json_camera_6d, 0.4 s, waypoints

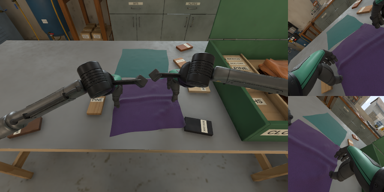R 111 -14 516, 0 64 77, -5 -77 64, 50, tips 15 15 124, 21 80 126, 4 80 125, -13 80 122, -28 82 109. L -98 7 501, -1 63 77, 4 77 -63, 51, tips 15 -14 124, 21 -80 125, 4 -79 125, -13 -80 122, -28 -82 110. Base. Head 0 38. Camera 1234, 0 -66 -75
{"right": {"position": [0.111, -0.014, 0.516], "rotation": [-0.999, 0.038, -0.026, -0.046, -0.769, 0.638], "gripper": 0.050, "thumb": [0.015, 0.015, 0.124], "index": [0.021, 0.080, 0.126], "middle": [0.004, 0.080, 0.125], "ring": [-0.013, 0.080, 0.122], "little": [-0.028, 0.082, 0.109]}, "left": {"position": [-0.098, 0.007, 0.501], "rotation": [0.999, -0.031, 0.033, 0.045, 0.773, -0.632], "gripper": 0.051, "thumb": [0.015, -0.014, 0.124], "index": [0.021, -0.080, 0.125], "middle": [0.004, -0.079, 0.125], "ring": [-0.013, -0.080, 0.122], "little": [-0.028, -0.082, 0.110]}, "base": [0.000, 0.000, 0.000], "head": [0.000, 0.663]}

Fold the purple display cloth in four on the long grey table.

{"right": {"position": [0.115, 0.006, 0.549], "rotation": [-0.995, 0.080, -0.060, -0.100, -0.764, 0.637], "gripper": 0.050, "thumb": [0.015, 0.015, 0.124], "index": [0.021, 0.080, 0.126], "middle": [0.004, 0.080, 0.125], "ring": [-0.013, 0.080, 0.122], "little": [-0.028, 0.082, 0.109]}, "left": {"position": [-0.096, 0.024, 0.533], "rotation": [0.995, -0.070, 0.068, 0.098, 0.769, -0.631], "gripper": 0.051, "thumb": [0.014, -0.013, 0.124], "index": [0.021, -0.080, 0.125], "middle": [0.004, -0.079, 0.125], "ring": [-0.013, -0.080, 0.122], "little": [-0.028, -0.082, 0.110]}, "base": [0.000, 0.000, 0.000], "head": [-0.002, 0.664]}
